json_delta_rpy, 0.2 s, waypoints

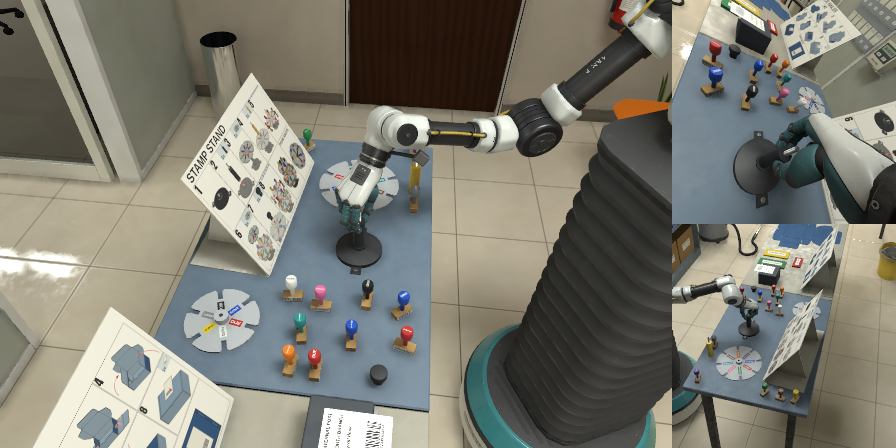R 575 -257 93, 0 0 -100, 84 54 0, 18, tips 15 33 124, 24 65 125, 6 66 125, -10 41 64, -21 39 57. Base. Camera 855 491 888, -20 -68 -71, -95 30 -1

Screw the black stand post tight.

{"arm": {"position": {"x": -0.6, "y": 2.0, "z": 0.4}, "rotation": {"roll": -0.2, "pitch": 0.0, "yaw": -49.4}, "grip": 0.03, "thumb": {"thumb_x": 3.1, "thumb_y": 24.1, "thumb_z": -10.0}, "index": {"index_x": -2.2, "index_y": -14.4, "index_z": -4.7}, "middle": {"middle_x": -1.1, "middle_y": -14.7, "middle_z": -6.2}, "ring": {"ring_x": 0.0, "ring_y": -0.1, "ring_z": -4.8}, "little": {"little_x": 0.1, "little_y": 0.0, "little_z": -2.8}}, "base": {"forward": -0.2, "left": -0.2, "turn_left": 0.1}}
